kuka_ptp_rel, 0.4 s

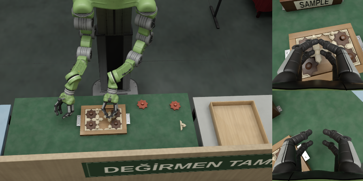R joints 10 -24 83 58 135 98 -98, 586 -356 107, 51 -35 -79, -57 -82 0, 28, tips 18 -22 146, 18 22 146, -18 22 146, -18 -22 146. L joints -32 -5 53 71 140 94 -102, 596 -69 81, 64 -16 -75, -25 -97 0, 0, tips 18 8 146, 18 -5 146, -18 -15 146, -18 15 146. Torso joints 683. Base. Camera 1506 -63 1674, -56 10 -82, 9 99 5

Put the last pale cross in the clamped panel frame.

L: PTP_REL {A1 -0.28, A2 -0.28, A3 -2.29, A4 -0.18, A5 0.69, A6 -3.22, A7 2.61}
